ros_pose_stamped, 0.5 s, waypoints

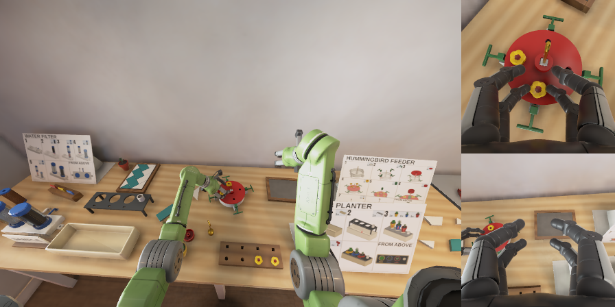R 567 -259 335, 63 -9 -77, -15 -99 0, 38, tips 18 -27 147, 18 27 146, -18 27 147, -18 -28 147. L 634 6 69, 26 -57 -78, -91 -41 0, 39, tips 18 28 147, 18 -27 147, -18 -20 149, -18 22 149. Base. Camera 118 -5 765, 76 -4 -65, -5 -100 0
right_pose: {position: {x: 0.5674, y: -0.2588, z: 0.3348}, orientation: {x: 0.938, y: -0.069, z: 0.340, w: 0.025}}
right_gripper: {position: 0.0385}
right_thumb: {thumb_x: 0.0184, thumb_y: -0.0273, thumb_z: 0.1470}
right_index: {index_x: 0.0184, index_y: 0.0272, index_z: 0.1465}
right_middle: {middle_x: -0.0184, middle_y: 0.0272, middle_z: 0.1469}
right_ring: {ring_x: -0.0184, ring_y: -0.0279, ring_z: 0.1469}
left_pose: {position: {x: 0.6335, y: 0.0062, z: 0.0691}, orientation: {x: 0.791, y: -0.515, z: 0.277, w: 0.178}}
left_gripper: {position: 0.0391}
left_thumb: {thumb_x: 0.0184, thumb_y: 0.0276, thumb_z: 0.1467}
left_index: {index_x: 0.0184, index_y: -0.0274, index_z: 0.1467}
left_middle: {middle_x: -0.0184, middle_y: -0.0202, middle_z: 0.1490}
left_ring: {ring_x: -0.0184, ring_y: 0.0219, ring_z: 0.1493}
base: {forward: 0.0000, left: 0.0000, turn_left: 0.000}

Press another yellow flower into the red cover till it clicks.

right_pose: {position: {x: 0.5678, y: -0.2588, z: 0.3347}, orientation: {x: 0.938, y: -0.069, z: 0.340, w: 0.025}}
right_gripper: {position: 0.0388}
right_index: {index_x: 0.0184, index_y: 0.0270, index_z: 0.1466}
right_middle: {middle_x: -0.0184, middle_y: 0.0273, middle_z: 0.1469}
right_ring: {ring_x: -0.0184, ring_y: -0.0284, ring_z: 0.1464}
left_pose: {position: {x: 0.6241, y: 0.0026, z: 0.0797}, orientation: {x: 0.791, y: -0.515, z: 0.278, w: 0.177}}
left_gripper: {position: 0.0407}
left_thumb: {thumb_x: 0.0184, thumb_y: 0.0297, thumb_z: 0.1466}
left_index: {index_x: 0.0184, index_y: -0.0296, index_z: 0.1467}
left_middle: {middle_x: -0.0184, middle_y: -0.0241, middle_z: 0.1484}
left_ring: {ring_x: -0.0184, ring_y: 0.0254, ring_z: 0.1489}
base: {forward: 0.0001, left: 0.0001, turn_left: 0.000}
